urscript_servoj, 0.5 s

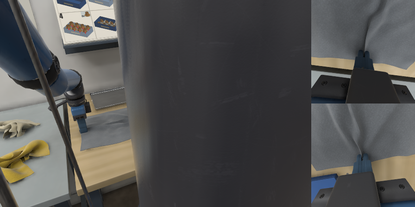R joints -9 31 42 0 -73 -80, 585 -136 14, 0 0 -100, 100 -1 0, 2. L joints -11 33 38 0 -71 -80, 590 116 14, 0 0 -100, -100 2 0, 2. Torso joints 842. Base. Camera -201 89 500, 83 -32 -47, -38 -92 -5
servoj([-0.1556, 0.5410, 0.7366, 0.0021, -1.2779, -1.4031]) # right
rq_move(248) # right
servoj([-0.1951, 0.5809, 0.6657, -0.0035, -1.2428, -1.3909]) # left
rq_move(248) # left
set_torso([0.842])
set_base([0.000, 0.000, 0.0000])

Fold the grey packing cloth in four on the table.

servoj([-0.1556, 0.4990, 0.8926, 0.0019, -1.3934, -1.4028]) # right
rq_move(255) # right
servoj([-0.1947, 0.5232, 0.8532, -0.0033, -1.3719, -1.3873]) # left
rq_move(254) # left
set_base([0.000, 0.000, 0.0002])
